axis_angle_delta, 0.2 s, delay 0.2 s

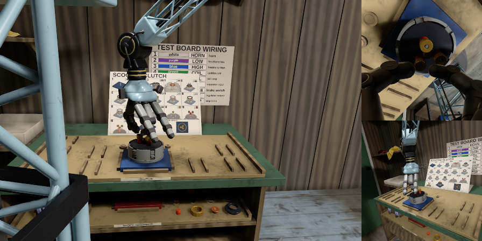R 523 -46 114, -6 -7 -100, -64 -77 9, 21, tips 0 -23 158, 30 125 157, 0 21 160, -30 124 157. Camera -281 -303 405, 95 15 -28, 16 -99 4

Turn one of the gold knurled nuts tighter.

position: 0.0 0.0 -0.6; rotation: -0.10 0.05 0.99 10.2; gripper: 2.1; thumb: 0.0 -0.1 0.0; index: 0.0 0.0 0.0; middle: 0.0 0.0 0.0; ring: 0.0 -0.1 0.0
